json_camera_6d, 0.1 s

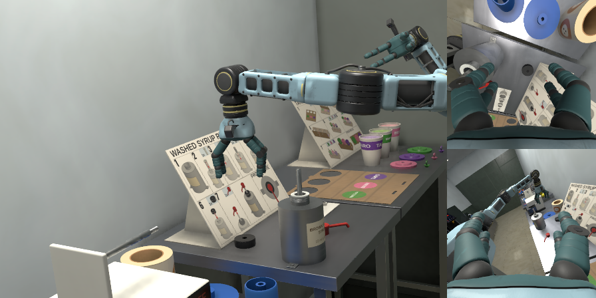R 495 -295 1745, -59 30 -75, -65 37 66, 112, tips 19 -66 131, 19 66 131, -19 66 131, -19 -66 131. L 42 52 1411, 9 97 21, -96 3 26, 84, tips 19 50 131, 19 -50 131, -19 -50 131, -19 50 131. Base. Camera 1389, -9 -97 -21
{"right": {"position": [0.495, -0.295, 1.745], "rotation": [-0.472, -0.882, 0.024, -0.651, 0.367, 0.664], "gripper": 0.112, "thumb": [0.019, -0.066, 0.131], "index": [0.019, 0.066, 0.131], "middle": [-0.019, 0.066, 0.131], "ring": [-0.019, -0.066, 0.131]}, "left": {"position": [0.042, 0.052, 1.411], "rotation": [-0.250, 0.229, -0.941, -0.964, 0.034, 0.264], "gripper": 0.084, "thumb": [0.019, 0.050, 0.131], "index": [0.019, -0.050, 0.131], "middle": [-0.019, -0.050, 0.131], "ring": [-0.019, 0.050, 0.131]}, "base": [0.000, 0.000, 0.000]}

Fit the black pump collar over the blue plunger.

{"right": {"position": [0.495, -0.294, 1.745], "rotation": [-0.471, -0.882, 0.026, -0.651, 0.368, 0.664], "gripper": 0.112, "thumb": [0.019, -0.066, 0.131], "index": [0.019, 0.066, 0.131], "middle": [-0.019, 0.066, 0.131], "ring": [-0.019, -0.066, 0.131]}, "left": {"position": [0.041, 0.045, 1.413], "rotation": [-0.233, 0.229, -0.945, -0.968, 0.039, 0.248], "gripper": 0.084, "thumb": [0.019, 0.050, 0.131], "index": [0.019, -0.051, 0.131], "middle": [-0.019, -0.051, 0.131], "ring": [-0.019, 0.050, 0.131]}, "base": [0.000, 0.000, 0.000]}
